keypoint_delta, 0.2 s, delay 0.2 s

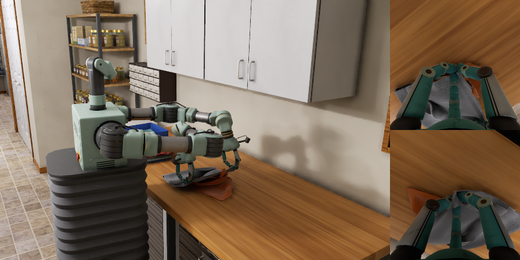R -26 697 1573, 13 98 -13, -48 18 86, 7, tips 0 -3 147, 11 8 146, -13 12 146. L 199 667 1671, 25 96 -13, 45 -23 -86, 0, tips 0 10 145, 7 -2 143, -3 -4 142. Base. Camera 765, 0 28 96, 100 -1 0

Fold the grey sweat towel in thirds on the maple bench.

R485484525518486466514498480t500522485i475484482m524482483 L487481526516485467513495479t500484490i481509487m515511487 B500500500
